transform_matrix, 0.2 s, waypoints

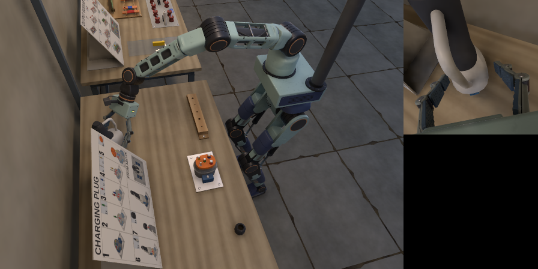R 793 120 43, 45 39 -81, 64 -77 -1, 108. Base. Camera 646 880 999, -18 -58 -79, -97 24 4
matrix: 0.620 0.644 0.448 0.793 0.516 -0.765 0.385 0.120 0.591 -0.008 -0.807 0.043; gripper: 0.108
base: 0.000 0.000 0.000

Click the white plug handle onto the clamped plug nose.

matrix: 0.618 0.643 0.453 0.797 0.514 -0.766 0.385 0.124 0.595 -0.005 -0.804 0.035
